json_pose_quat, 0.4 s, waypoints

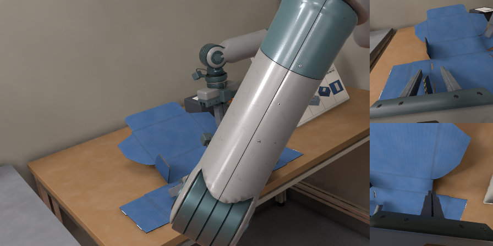R 573 -141 848, -8 2 -100, -31 -95 1, 2. L 544 120 808, 78 -25 -57, -31 -95 0, 61. Base. Camera -94 857 1402, 59 -71 -38, -79 -60 -10
{"right": {"position": [0.573, -0.141, 0.848], "rotation": [0.002, -0.987, 0.158, 0.042], "gripper": 0.002}, "left": {"position": [0.544, 0.120, 0.808], "rotation": [0.071, 0.876, -0.139, 0.457], "gripper": 0.061}, "base": [0.000, 0.000, 0.000]}

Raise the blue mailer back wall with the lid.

{"right": {"position": [0.550, -0.134, 0.852], "rotation": [-0.021, -0.979, 0.155, -0.128], "gripper": 0.000}, "left": {"position": [0.570, 0.111, 0.806], "rotation": [0.071, 0.874, -0.140, 0.459], "gripper": 0.047}, "base": [0.000, 0.000, 0.001]}
